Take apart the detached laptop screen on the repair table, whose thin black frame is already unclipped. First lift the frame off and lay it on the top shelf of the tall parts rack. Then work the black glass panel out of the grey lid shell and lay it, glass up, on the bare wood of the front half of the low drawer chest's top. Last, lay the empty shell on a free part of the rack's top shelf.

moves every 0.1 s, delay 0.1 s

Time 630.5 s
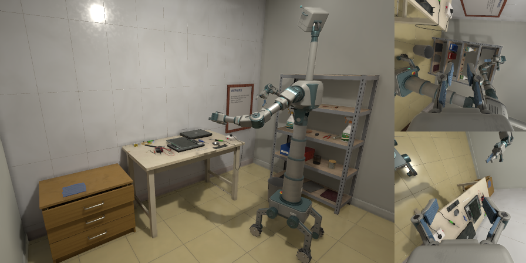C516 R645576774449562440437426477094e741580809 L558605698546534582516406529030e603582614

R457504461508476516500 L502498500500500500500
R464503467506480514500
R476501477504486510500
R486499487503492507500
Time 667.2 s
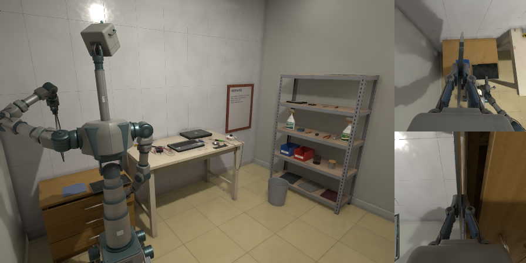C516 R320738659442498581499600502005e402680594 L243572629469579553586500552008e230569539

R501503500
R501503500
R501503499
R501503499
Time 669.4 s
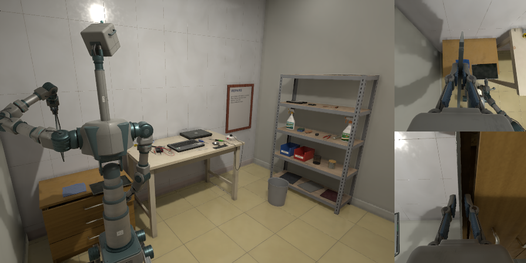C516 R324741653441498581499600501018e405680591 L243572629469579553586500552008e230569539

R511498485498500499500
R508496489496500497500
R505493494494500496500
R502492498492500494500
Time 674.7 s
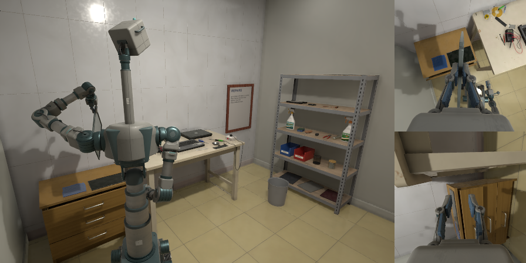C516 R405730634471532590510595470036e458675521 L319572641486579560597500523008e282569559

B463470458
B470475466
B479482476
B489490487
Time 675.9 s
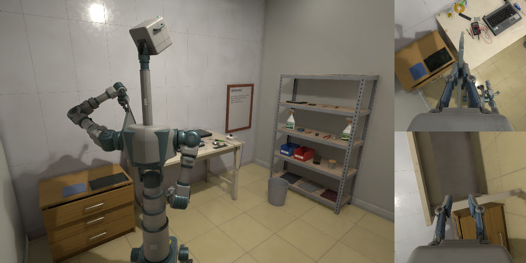C516 R456730634494532595503595468036e483675516 L374572661501579561600499499008e321568596

B546459448
B549457445
B550454443
B551453442
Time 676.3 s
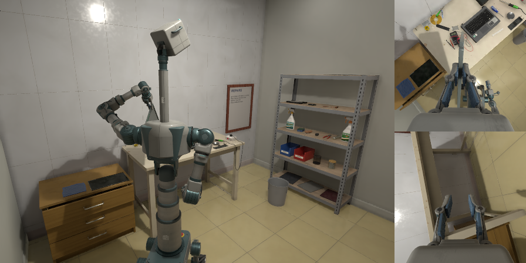C516 R492730650508532594498595468036e499675530 L415572689510579560599500483008e352568634

B551452442
B550453443
B548455446
B545459449
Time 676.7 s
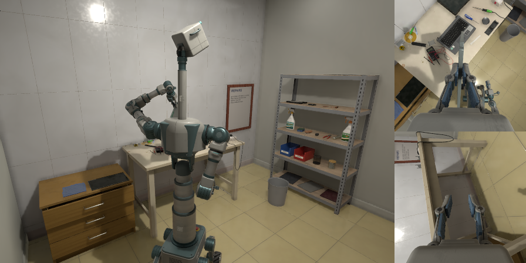C516 R532730660524532591492595469036e519675540 L463572712520579557594500467008e391568668

B541463454
B536468459
B530473466
B524479473
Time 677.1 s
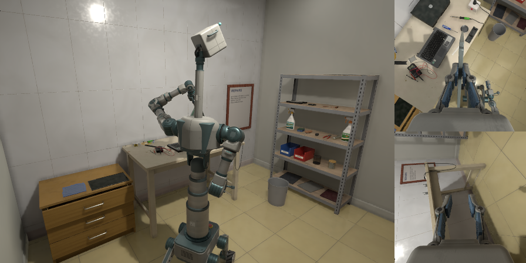C516 R565730663536532587488595470036e533675546 L503572723528579554589500455008e422569688

B518485480
B511491488
B505496495
B506499495
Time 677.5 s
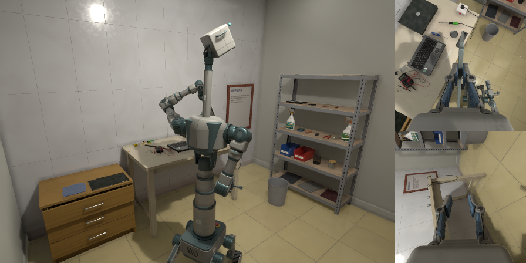C516 R577730663541532586487595471036e539675547 L519572726530579553587500450008e433569694

B514499488
B525498479
B534497471
B543495464
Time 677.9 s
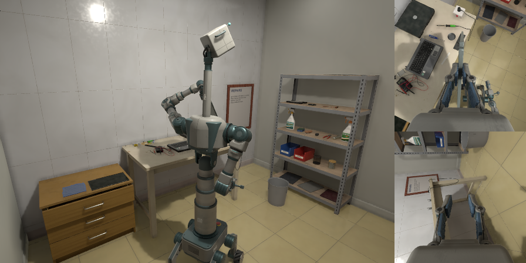C516 R584729666545532584486595471036e542675554 L528572732534579551584499446008e445569706

B550494458
B557493452
B562493448
B566492444
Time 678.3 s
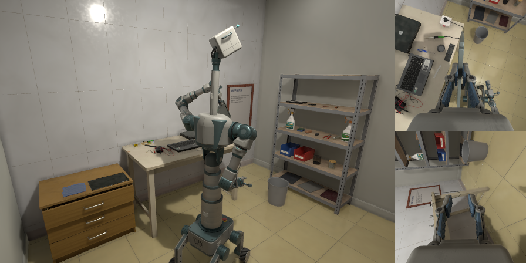C516 R609730674555532577482595474036e553675569 L562572746540579547576500436008e479569733

B568492442
B569492441
B569492441
B567491442
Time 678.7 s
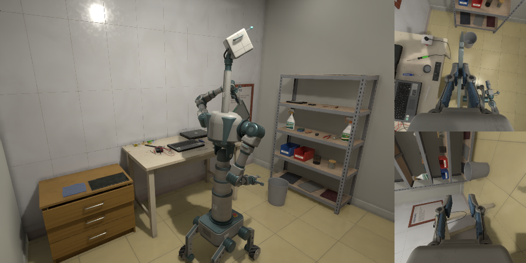C516 R642730679568532566478595477036e568675585 L609572759547579539564500423008e524569760

B564492445
B560493449
B555494453
B548494459
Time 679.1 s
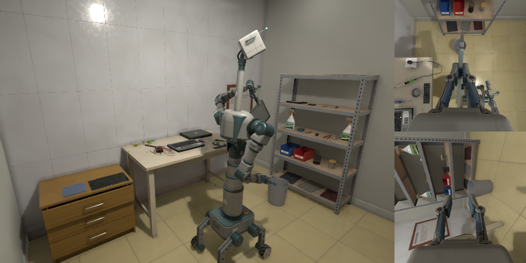C516 R673730678577532555474595481036e585675596 L653572762553579531551500414008e568569776

B540495466
B532497473
B523498481
B513499489
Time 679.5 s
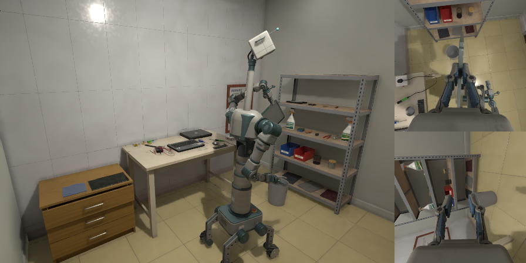C516 R691730675582532547472595483036e594675602 L680572760555579526543500410008e593569782

B505501495
B506504494
B513508487
B522513479
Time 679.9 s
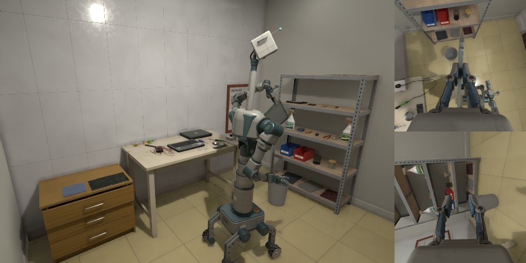C516 R694729674584532545473595484036e596675605 L684571760556579525540500409008e599569785

B530518471
B537522464
B544525458
B550528453
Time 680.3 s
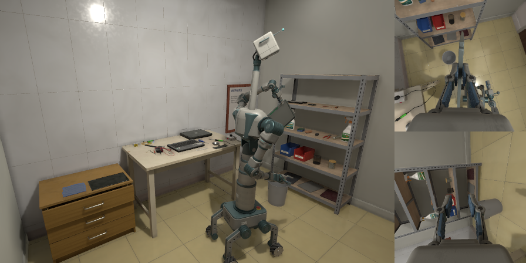C516 R706730678587532537471595487036e602675619 L705572764558579519532500405008e624569798

B555530448
B558532445
B560533443
B561533441
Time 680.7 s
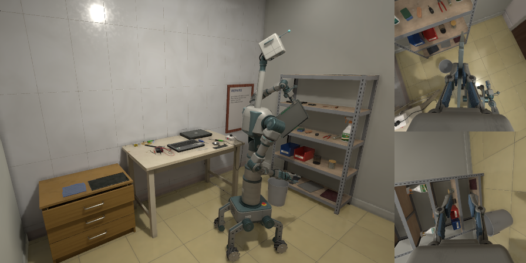C516 R727730682592532523469595491036e615675640 L739572767560579510517499401008e665569813

B562533441
B560533443
B557532446
B554530449
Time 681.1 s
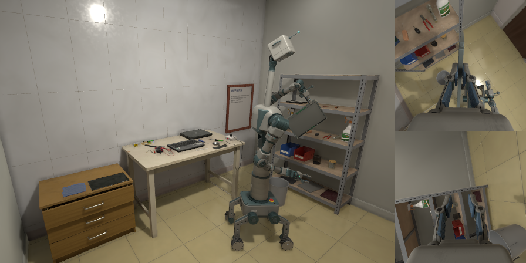C516 R750730681594532507468595497036e632675659 L777572764561579499499500400008e712569821

B549527453
B543524458
B536521465
B529517472
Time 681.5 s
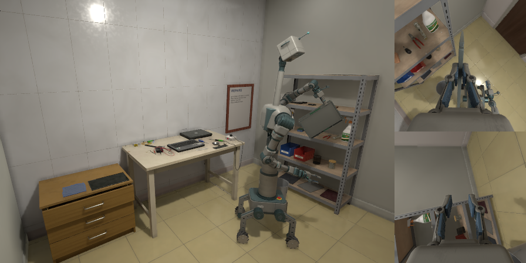C516 R768730678594532494468595501036e647675671 L805572756560579491486499401008e747568822

B521513480
B513508488
hold
hold
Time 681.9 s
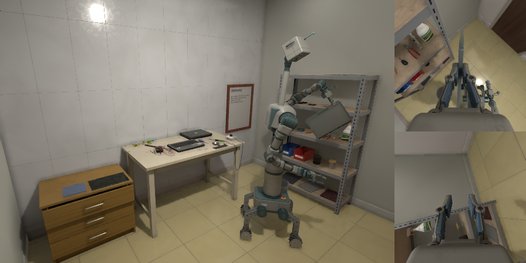C516 R775730676594532489468595503036e652675675 L816572752560579488481500402008e758568821

hold
hold
hold
hold
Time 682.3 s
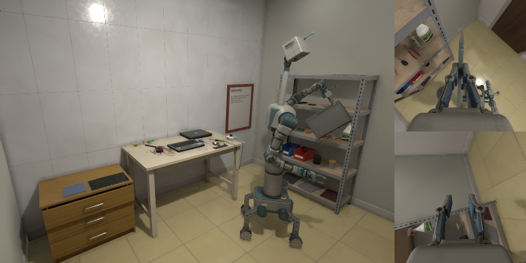C516 R774730676594532489468595503036e652675675 L815572752560579488481500402008e758569822

hold
hold
hold
hold
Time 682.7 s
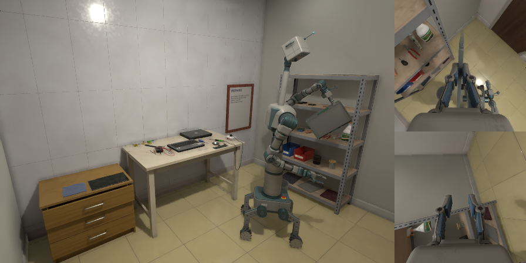C516 R774730676594532489468595503036e652675675 L815572752560579488481500402008e757569822

L497495503498501498500
L496492509496502495500
L493487518492503492500
L491482525489505489500
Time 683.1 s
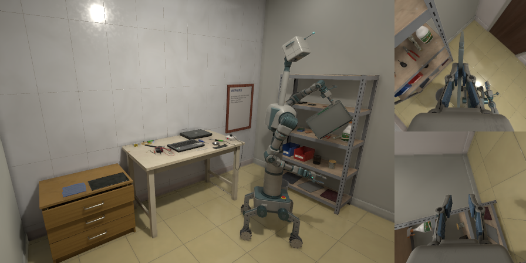C516 R774730676594532489468595503036e652675675 L815570755564575483479496402008e753572828

L488476533484506487500
L485472538481507486500
L481470541480507486500
L479468542480507487500
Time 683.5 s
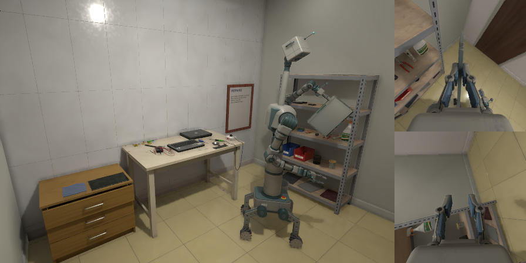C516 R774730677594532489468595503036e652675675 L809559773576550458465475409008e732583844

L478466542479506489500
L476464541477505491500
L475464541477503493500
L474463542477502494500
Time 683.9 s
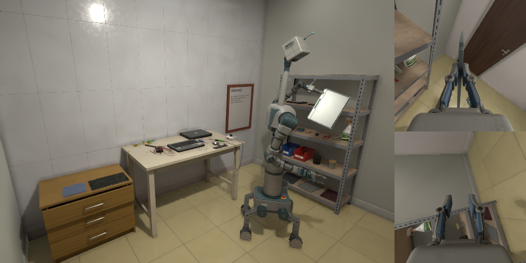C516 R774730676594532489468595503036e652675675 L800547789577525441455456422008e711592851

L474463542477501495500e472515505
L474464542477499497500e477515502
L475465542477498499500e482514500
L475464542477496499500
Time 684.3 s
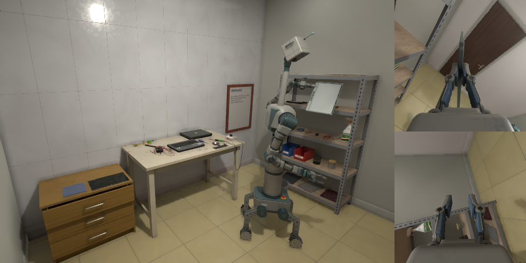C516 R774730676594532489468595503036e652675675 L788532808577500436451436441008e701597852

L475465544477494500500
L476466545477492502500
L478466546477490502500
L480467548478488502500
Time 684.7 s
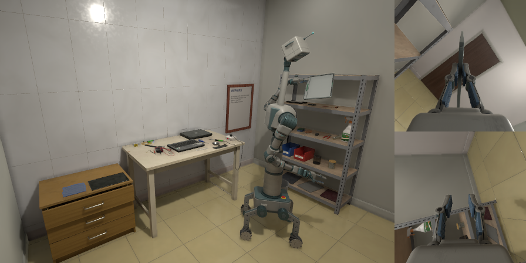C516 R774730676594532489468595503036e652675675 L778518828583481447457419462008e697599852

L482469550478486503500e497497501
L484470552479484503500e504494500
L488472553481482503500
L491474554482481504500
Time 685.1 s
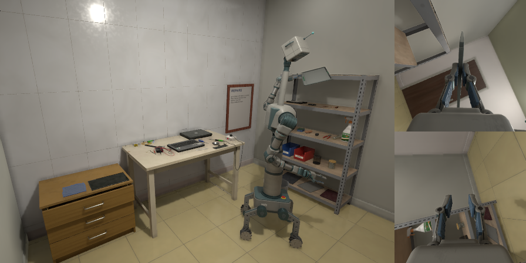C516 R774730676594532489468595503036e653675674 L770506851593473474467408480008e698595853

L494476555484479504500
L496476557486478504500e552478493
L500479559488477504500e569471484
L505482558490476505500e559463479
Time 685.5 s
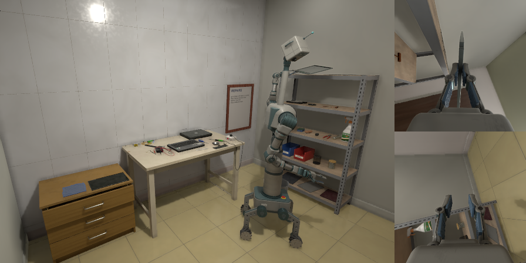C516 R774730676594532489468595503036e653675675 L768498876597478510479402492008e718584849

L508485557492476506500
L506485556494477506500
L506488549496480506500
L507490540499483506500
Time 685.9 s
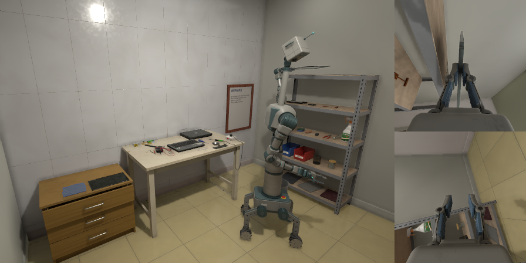C516 R774730676594532489468595503036e652675675 L772494904588494547494400499008e730567841

L506492527500488504500e497481493
L503494515501493502500e495490498
L499495506501497500500e496497500
hold
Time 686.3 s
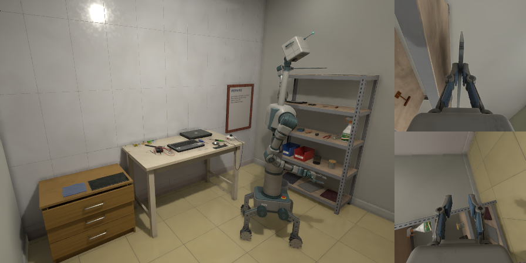C516 R774730676594532489468595503036e652675675 L775494912582500558500400499008e729561839

hold
L498496497500500498500
hold
L498497498500500497500
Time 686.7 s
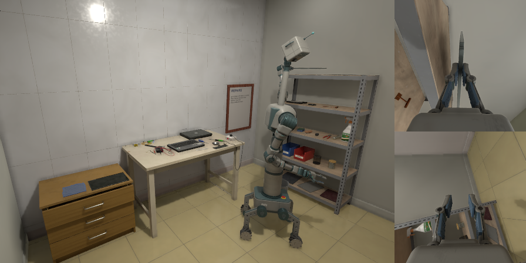C516 R774730676594532489468595503036e652675675 L775493912581499558500400499008e729561839

hold
hold
hold
hold
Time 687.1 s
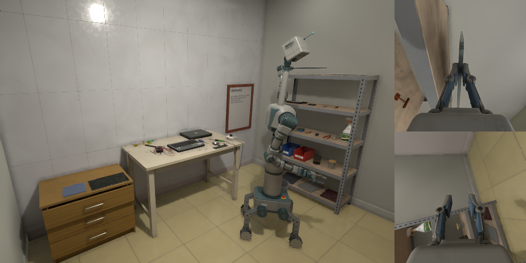C516 R774730676594532489468595503036e652675675 L775493912582498558499400499008e729561839

L497496497
hold
hold
hold
L497508498
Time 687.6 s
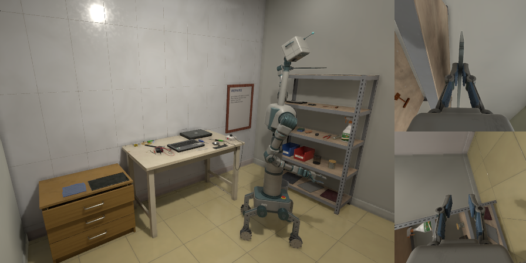C516 R774730676594532489468595503036e652675675 L775493912582498558499400499008e729561839

L497519498500501498500
L497524499
L498523499
L498518498
